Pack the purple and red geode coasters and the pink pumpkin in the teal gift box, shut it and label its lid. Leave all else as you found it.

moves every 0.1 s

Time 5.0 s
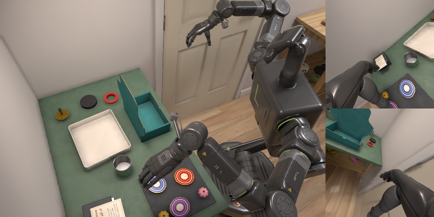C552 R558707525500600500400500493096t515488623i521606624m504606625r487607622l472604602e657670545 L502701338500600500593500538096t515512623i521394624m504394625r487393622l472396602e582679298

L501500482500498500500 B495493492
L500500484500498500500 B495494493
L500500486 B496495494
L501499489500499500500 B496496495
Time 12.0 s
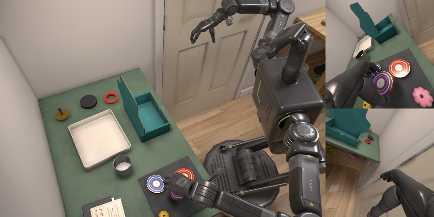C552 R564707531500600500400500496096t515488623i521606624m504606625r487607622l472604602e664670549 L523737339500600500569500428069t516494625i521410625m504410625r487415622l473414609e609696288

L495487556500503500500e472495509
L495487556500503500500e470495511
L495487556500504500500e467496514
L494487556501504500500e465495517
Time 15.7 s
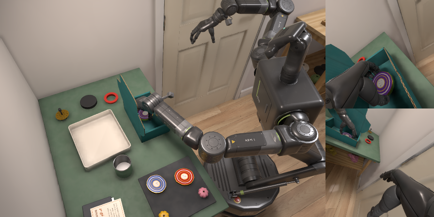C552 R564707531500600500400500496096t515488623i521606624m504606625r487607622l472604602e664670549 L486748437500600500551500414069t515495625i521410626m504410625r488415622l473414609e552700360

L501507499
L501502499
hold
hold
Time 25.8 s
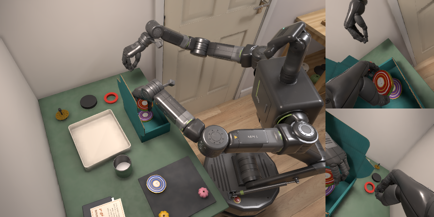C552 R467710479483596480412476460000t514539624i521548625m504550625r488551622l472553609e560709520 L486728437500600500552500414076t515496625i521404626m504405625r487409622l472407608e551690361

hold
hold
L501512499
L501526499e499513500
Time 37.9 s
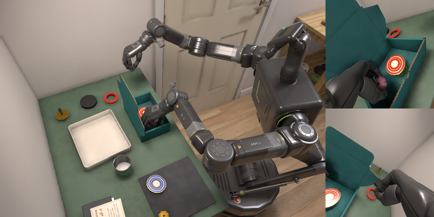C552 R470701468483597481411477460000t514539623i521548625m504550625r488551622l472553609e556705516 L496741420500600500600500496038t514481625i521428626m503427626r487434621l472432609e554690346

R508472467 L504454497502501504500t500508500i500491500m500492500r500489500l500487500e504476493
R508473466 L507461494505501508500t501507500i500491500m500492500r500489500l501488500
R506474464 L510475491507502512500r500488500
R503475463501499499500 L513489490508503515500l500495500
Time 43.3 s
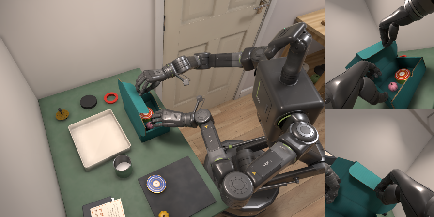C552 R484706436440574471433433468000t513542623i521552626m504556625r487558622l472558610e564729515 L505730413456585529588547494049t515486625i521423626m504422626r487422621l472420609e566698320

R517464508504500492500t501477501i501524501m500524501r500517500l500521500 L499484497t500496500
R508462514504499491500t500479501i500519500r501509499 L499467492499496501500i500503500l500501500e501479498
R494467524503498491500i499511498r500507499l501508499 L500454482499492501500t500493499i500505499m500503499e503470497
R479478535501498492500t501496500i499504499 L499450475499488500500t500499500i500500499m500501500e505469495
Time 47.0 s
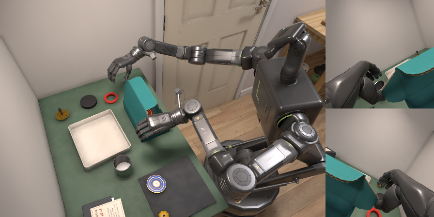C552 R455713460468584456423450459042t510518624i521576625m504576625r487576621l472578609e557716511 L489713389446584503579550535042t510481624i521424625m504424625r487423621l472422609e564687322

R521504497496497500500t509499501e511513514 L513504517502502503500t508501500
R520503495496496500500t508499500 L510504518502503503500t508501501
R519503492496496500500t507500500 L506503519502504503500
R518503490496496500500 L504503520502504503500t505501501
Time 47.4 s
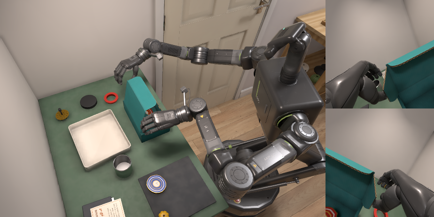C552 R463714458470582451426448458043t517518625i521576625m504576625r487576621l472578609e561721516 L493715396443582508579552532043t516482624i521424625m504424625r487423621l472422609e563689324

R518503488497497500500t503500500 L503503521502503503500t503501500
R518503488498498500500 L502503520501502502500
R517505489498499501500t501499500 L502505519t502501500e492502514
R516508492499498501500 L504508516500502501500e494502512
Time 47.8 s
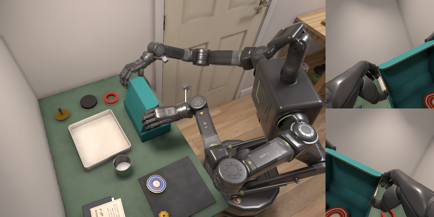C552 R470716454471580447427446458043t518518624i521576625m504576625r487576621l472578609e564725518 L493716404441580511579554531043t517482624i521424625m504424625r487423621l472422609e560691329

R515512496499496502500t500499500 L506512513500504503500t501501500
R514515499498493502500 L508515510499506503500
R512517500498492503500 L509517507499507503500
R510518501498492503500t501499500i500498500 L508517505499508504500t501501500
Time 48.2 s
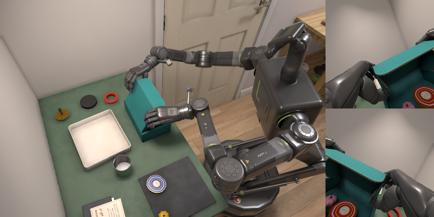C552 R475722453473578443433443453044t516518624i521577625m504576625r487576621l472578609e568730520 L496722409439578514579557524043t516483624i521424625m504424625r487423621l472422609e560694330

R509518501498492503500t500499500 L508518504499508504500
R507517501498493502500i500497500 L506516502499507503500e504508493
R504512500499495501500 L504510501t500500501
Ri500496500m500499500 L502504500500502501500t500499500
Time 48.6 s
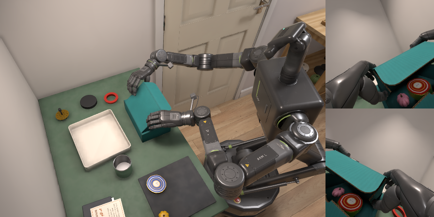C552 R478728453476575439439439449045t515517624i521578625m504577625r487576621l472578609e571735519 L498728411438576519578560516045t516484625i521423625m504424625r487423621l472422609e561697328

Rt501501500i500498500r500499500l500499500 L501500500
Rt501506500i500497500m500498500r500495500l500495500 Lt501498500i500502500
Rt501508499i500496499
R501500501503499499500t501506499i500497499r500498500l500498500 L502498499499501497500t501501500i500498500m499496500r500497500l500497500
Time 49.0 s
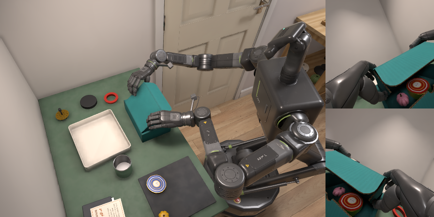C552 R478728453476575438440439449044t514518624i521577626m504576626r487573621l472575609e571735519 L498729411437575520578561515045t515484625i521423626m504424625r487423621l472422609e561698327

R501499504507498498500t501501500i500499500m500500499r500503500l500503500 L504497496498503494500t501502500
R502498507512497497500t501496500i500501500m500502499r500507500l500506500 L506496495497504489500m500498500
R503497509516496495500t501494501m500502500r500507500l500507500 L508497494495505485500
R503498509518496494500t501494500 L509498496494504482500e503478495
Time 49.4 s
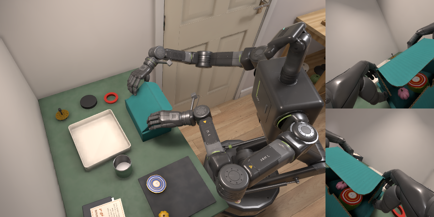C552 R478728456482584449440450438047t514517624i522580625m504578625r487578621l472580610e568729520 L500728409449584519586550509050t515485625i521421626m504421625r487421621l472419609e563693324

R504500508518498493500 L509500497494503481500e500478502
R505503506519499493500t501499500i499497500 L508502500494501481500
R505506503520500492500 L507506502494501481500t499500500i500503500
R505506501519500493500t500501500i499496500 L504507502494500481500
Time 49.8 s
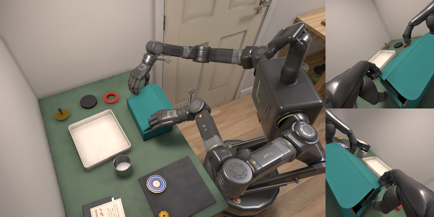C552 R480730459493596472437474426052t515514624i521581625m504581626r487580621l472582609e563720520 L504730409474596512596526503050t516486625i521419626m504421625r487421621l472419609e562686326

R504505500517500494500i499496500 L503505502495500483500i500504500
R499496498512500496500i500496500m500497499 L499495499496500488500
R492482495m500496499 L492480495i500503499
R485471493m500498500 L485471491i500501500e503485499
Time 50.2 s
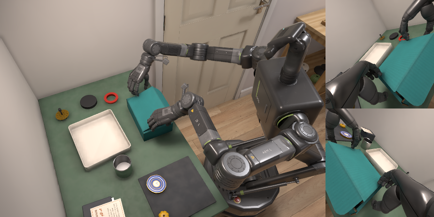C552 R479729459499599489436491424048t515515624i521577625m504578625r487580621l472582609e558713516 L504729408491599506600509501049t515486625i521423625m504421625r487421621l472419609e560682330

R481470491499500501500m500500501 L482471488500500501500i500499500e504487497
R484478492i500501500 L486479489i500498500e503491498
R492489495i500502500m500501500 L493489494
Ri500502500 L499496498
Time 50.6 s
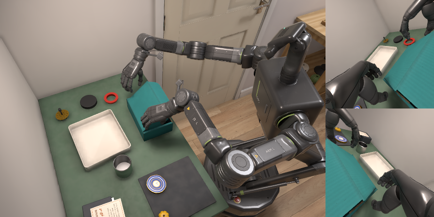C552 R473720457499599488436490424048t515515624i521577625m504578626r487580621l472582609e553706509 L498720405490599506600509501049t515486625i521422625m504421625r487421621l472419609e562678330

hold
hold
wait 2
R501498499
R500498499
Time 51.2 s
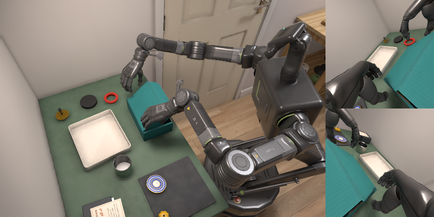C552 R473720457498599488436490424049t515515624i521578625m504579625r487580621l472582609e553706509 L498720404490599506600510501049t515486625i521421625m504421625r487421621l472419609e562678329

L501499499
hold
hold
hold
R499496512499500500500 L496489505500496497500t500505500i500494500m500494500r500494500l500495500
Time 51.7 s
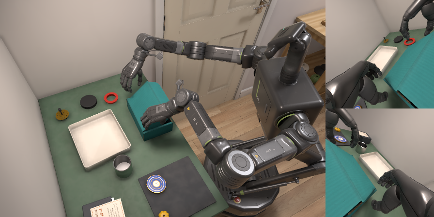C552 R473720457498599488436490424049t515515624i521578625m504579625r487580621l472582609e553705508 L498720404490599506600510501049t515486625i521421625m504421625r487421621l472419609e562678329

R495493525498500499500 L492479511501493493500t500511500i500489500m500489500r500489500l500490499
R492489539496501499500 L490473520501489490500t500514500i500486500m500486500r500486500l500488498
R490489544495502499500 L493477525501488488500
R491489542496502499500 L498484531500487487500l500496499
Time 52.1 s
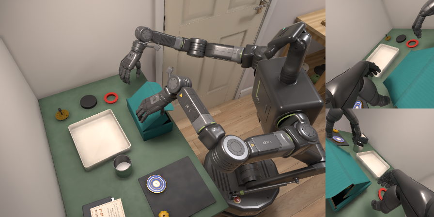C552 R470717470499599483435487425049t515515624i521578625m504579625r487580621l472582609e554702511 L495712411502600507599497515077t515499625i521407625m504407625r487407622l472406607e557673342

R494491532497501499500 L503492535501487487500
R498494517 L508501539501486487500
R500497505 L512508539501486489500e494499552
L515514535499489495500
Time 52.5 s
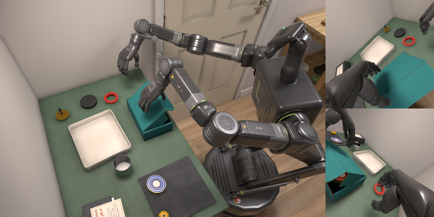C552 R468715479500598480434485426049t515515624i521578625m504579625r487580621l472582609e553698511 L498712427519598510592478533080t515501625i521406625m504406625r487405621l472406607e554671364

L514516526497493502500
L512515515496496506500
L509510506496499508500
L505504500497500506500
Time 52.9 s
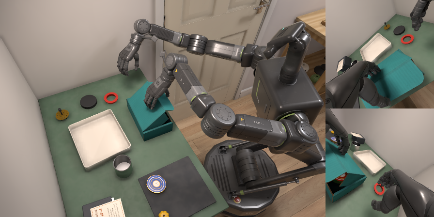C552 R468715479500598481434486426049t515515624i521578625m504579625r487580621l472582609e553698511 L502717435515599507590484541080t515501625i521406625m504406625r487405621l472406607e554672370

hold
L501500499m500501500
Li500501500
hold
L501500499499500502500t500496500r500506500l500506502
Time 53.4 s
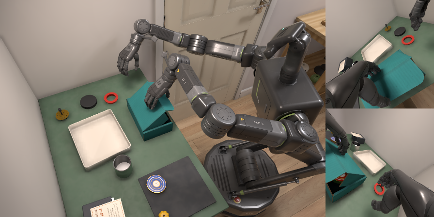C552 R468715479500598481434486426049t515515624i521578625m504579625r487580621l472582609e553698511 L502718435511599505591488541080t515501625i521406625m504406625r487405621l472406607e554672370

L502501499497500506500t500490499r500511500l500511502
L502502500496500510500t500489499r500512500l500513501
L502502499495500511500t500501500i500502500m500501500r500503500l500504500
L501502499495500511500t501497501i500506501m500503500r500499500l500492498
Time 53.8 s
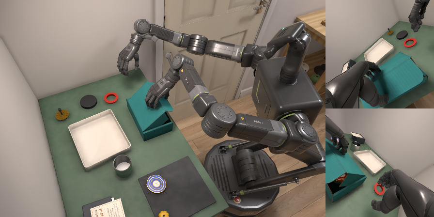C552 R468715479500598481434486426049t515515624i521578625m504579625r487580621l472582609e553698511 L502719434499600499591501541071t515493624i521407625m504406625r487415622l473420610e554671370

L501502499495500511500
L501503499495500511500t501493500i500506500m500504500r500501500l500497499e499504504
L501503499495500511500r500501500e497512503
L501503500495500511500t500495500i500503500m500503500l500503500e496517503
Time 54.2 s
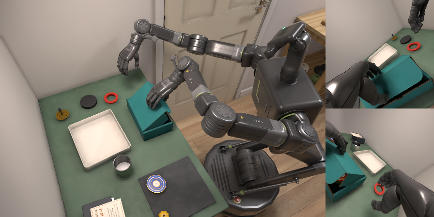C552 R468715479500598481434486426049t515515624i521578625m504579625r487580621l472582609e553698511 L502720434484598492590518540063t515490625i521414625m504411625r487414622l473413609e554672371

L501503500495500511500t500494500i500504500m500504500r500501500l500503500
L501503499495500511500t500494500m500504500l500504500e498510505
L501503499495500511500t501495500i500504500m500504500l500503500e498512503
L501503499495500511500t501494500i500504500m500503500r500501500l500503500e497517504
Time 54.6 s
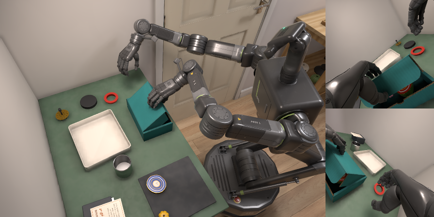C552 R468715479500598481434486426049t515515624i521578625m504579625r487580621l472582609e553698511 L501721434469594486586534538055t515486625i521418626m504415625r487415622l473417609e553677372

L501504499495500511500i500504500m500503500l500503500e497519505
L501504499495500511500t501495499i500504499m500503500l500503500e497519505
L501504499495500511500t501495499i500505499m500504500r500501500l500503500e498519505
L502506500495500511500t501495500l500503500e498521506
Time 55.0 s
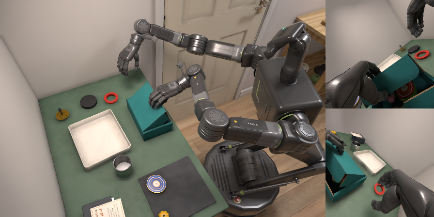C552 R468715479500598481434486426049t515515624i521578625m504579625r487580621l472582609e553698511 L501723434455587480580549535047t515482624i521421625m504419625r487416622l473421609e552684374

L505508501495500512500t500495500i500504500m500503500l500503500e499522507
L507513501495500512500i500505500r500501500e499525508
L507515501494500513500t501495499i500506500m500503500l500502500e500526509
L507515502494500512500l500502500e501518512
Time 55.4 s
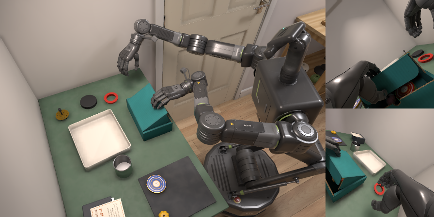C552 R468715479500598481434486426049t515515624i521578625m504579625r487580621l472582609e553698511 L502726434443578475571563532044t515480624i521422625m504421625r487417622l473424609e551693377

L505513502495500510500r500501500e502501514
L503508500497500507500e502491512
L502504499e501493507
Lr500501500
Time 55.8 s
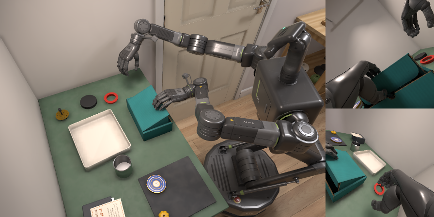C552 R468715479500598481434486426049t515515624i521578625m504579625r487580621l472582609e553698511 L503730435433568471562573528042t515480624i521423625m504422625r487418622l473426609e552692381

hold
hold
L501497499503500493500r500501500e499505495
L501496499506500487500e498510489
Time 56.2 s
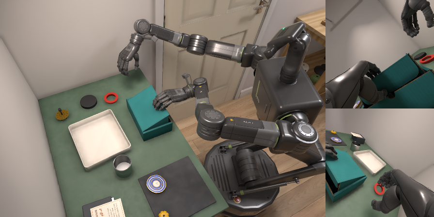C552 R468715479500598481434486426049t515515624i521578625m504579625r487580621l472582609e553698511 L503731435434569471563573528042t515480624i521423625m504422625r487418622l473426609e552692380

L501496499508500483500e499514487
L501498499508500483500i499505499m500503499r500501500l500501500
L501499499508500483500t500495500
L502502500507500484500
